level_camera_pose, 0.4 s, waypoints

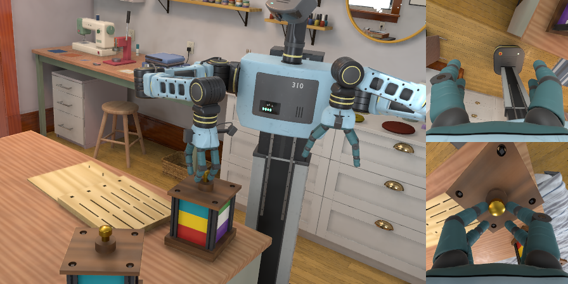R 9 501 1057, 0 100 0, 43 0 -90, 27, tips 18 -21 131, 19 22 131, -19 22 131, -19 -22 131. L 348 435 1089, 0 100 0, -96 0 29, 112, tips 19 66 131, 19 -66 131, -19 -66 131, -19 66 131. Base. Camera 712, 3 36 93, 100 -8 0
R502625514500600500543500410027t500500500i500500500m500500500r500500500 L587609522500600500404500529112t500500500i500500500m500500500r500500500 B500500500

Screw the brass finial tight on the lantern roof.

R502625516500600500501500400023t500501499m500494500r500507500
